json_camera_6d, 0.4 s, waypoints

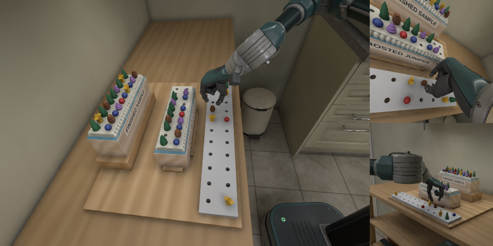R 95 -78 639, 8 65 75, -88 -30 36, 14, tips 15 27 124, 15 68 126, 6 43 74, -10 40 66, -22 39 60. Camera 518, -10 -65 -75
{"arm": {"position": [0.095, -0.078, 0.639], "rotation": [-0.464, 0.695, -0.549, -0.882, -0.304, 0.360], "gripper": 0.014, "thumb": [0.015, 0.027, 0.124], "index": [0.015, 0.068, 0.126], "middle": [0.006, 0.043, 0.074], "ring": [-0.010, 0.040, 0.066], "little": [-0.022, 0.039, 0.060]}}

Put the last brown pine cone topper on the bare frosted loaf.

{"arm": {"position": [0.098, -0.059, 0.662], "rotation": [-0.464, 0.695, -0.549, -0.882, -0.304, 0.361], "gripper": 0.014, "thumb": [0.015, 0.027, 0.124], "index": [0.014, 0.068, 0.125], "middle": [0.006, 0.043, 0.074], "ring": [-0.010, 0.040, 0.066], "little": [-0.021, 0.039, 0.060]}}
